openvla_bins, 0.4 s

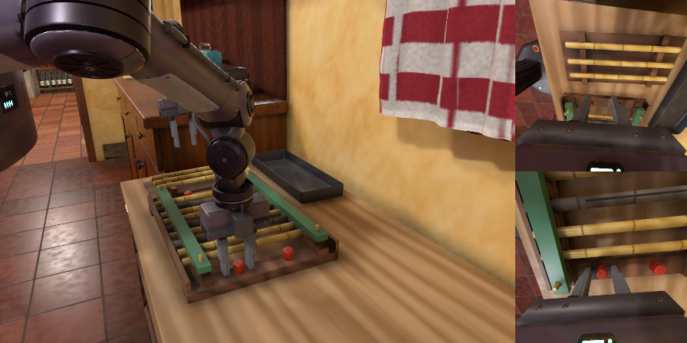R -36 165 690, 3 94 35, 91 -17 37, 36. L -198 -81 1064, 11 98 18, 91 -17 37, 36. Base. Camera 430, -3 -94 -35

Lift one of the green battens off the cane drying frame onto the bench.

123 102 123 128 128 128 83 128 128 128 128 128 128 83 128 128 128
